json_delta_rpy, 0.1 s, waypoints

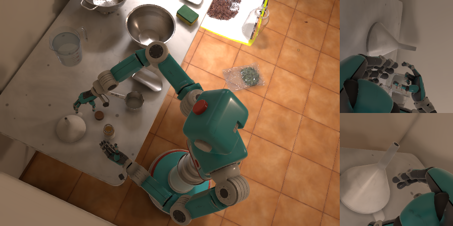R 397 -324 98, 21 31 -93, 97 -21 15, 52, tips 10 0 82, 15 62 83, 4 62 83, -6 27 44, -14 25 39. L 356 -156 123, 11 -76 64, -63 45 63, 62, tips 10 5 82, 14 -67 82, 3 -67 83, -8 -67 81, -18 -64 70. Camera 392 133 1235, -25 -28 -93, -92 36 14

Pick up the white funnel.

{"right": {"position": {"x": 30.6, "y": 2.4, "z": 21.5}, "rotation": {"roll": 17.1, "pitch": -0.7, "yaw": -28.6}, "grip": 0.83, "thumb": {"thumb_x": -0.5, "thumb_y": -0.4, "thumb_z": 0.6}, "middle": {"middle_x": 0.0, "middle_y": 0.8, "middle_z": 0.5}, "ring": {"ring_x": 0.0, "ring_y": 0.0, "ring_z": 0.2}, "little": {"little_x": 0.1, "little_y": 0.4, "little_z": -0.9}}, "left": {"position": {"x": 4.7, "y": 2.5, "z": 9.5}, "rotation": {"roll": -15.7, "pitch": 11.3, "yaw": -2.4}, "grip": 1.00, "thumb": {"thumb_x": -0.2, "thumb_y": 0.6, "thumb_z": 0.1}, "index": {"index_x": 0.1, "index_y": -0.7, "index_z": 0.0}, "middle": {"middle_x": 0.7, "middle_y": 0.0, "middle_z": 0.0}, "ring": {"ring_x": 0.0, "ring_y": 0.1, "ring_z": 0.0}, "little": {"little_x": -0.4, "little_y": -1.4, "little_z": -1.3}}}
